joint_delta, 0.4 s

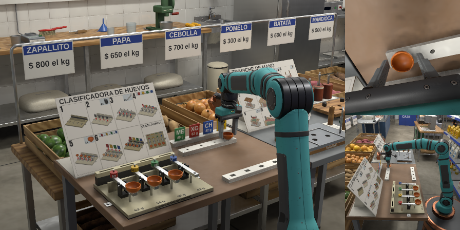R joints 14 12 93 0 75 -21, 750 -171 42, 0 0 -100, -13 99 0, 62. Camera -842 872 767, 85 -42 -32, -44 -90 0

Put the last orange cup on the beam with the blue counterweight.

R500500502500499499482
